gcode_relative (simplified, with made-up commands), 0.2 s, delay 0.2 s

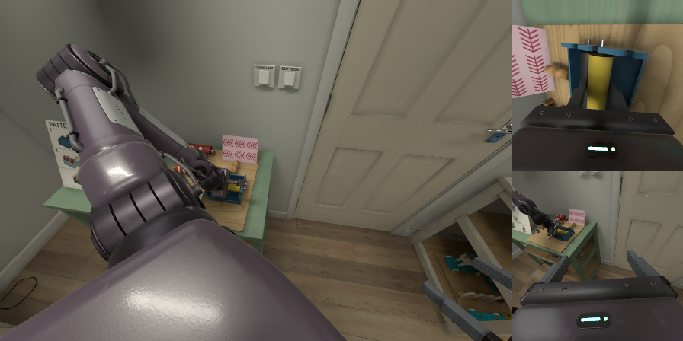R 406 -94 344, 31 85 -42, 94 -35 -2, 110. L 304 514 50, 39 33 -86, -65 -57 -51, 43. Base. Camera 102 62 689, 42 52 -75, 78 -63 0

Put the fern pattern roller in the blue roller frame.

T1 G91 G1 X-0.2 Y-0.6 Z0.0
T2 G91 G1 X-16.7 Y17.8 Z23.7 A-1.6 B2.0 C-0.1 S59.7
